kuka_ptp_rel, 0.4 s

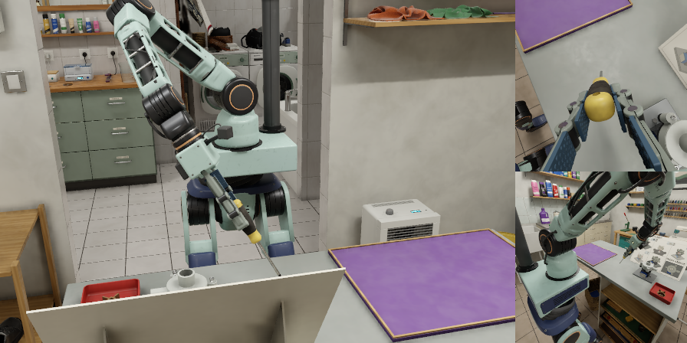R joints 81 47 68 115 -16 40 -89, 483 -81 184, 26 48 -84, 95 -26 15, 31. Torso joints 400. Base. Camera 1452 -252 636, -92 20 -34, 22 97 -2

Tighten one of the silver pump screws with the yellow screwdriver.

PTP_REL {A1 -2.94, A2 -7.50, A3 7.09, A4 -10.81, A5 -6.36, A6 16.42, A7 -11.27}
GRIP(0.0)
